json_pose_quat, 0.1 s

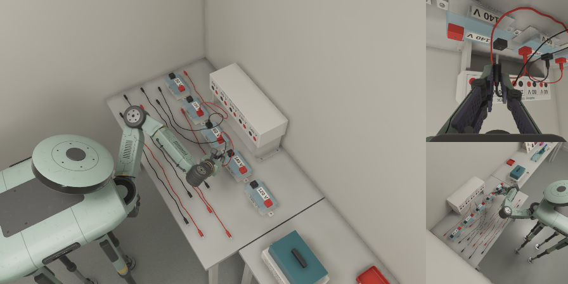R 702 9 171, 73 40 -55, -48 88 -1, 10. Base. Camera 181 -794 1669, 29 49 -82, 86 -51 0
{"arm": {"position": [0.702, 0.009, 0.171], "rotation": [0.459, -0.220, 0.853, 0.115], "gripper": 0.010}, "base": [0.000, 0.000, 0.000]}

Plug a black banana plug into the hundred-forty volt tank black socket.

{"arm": {"position": [0.744, 0.037, 0.176], "rotation": [0.569, -0.107, 0.812, 0.067], "gripper": 0.000}}
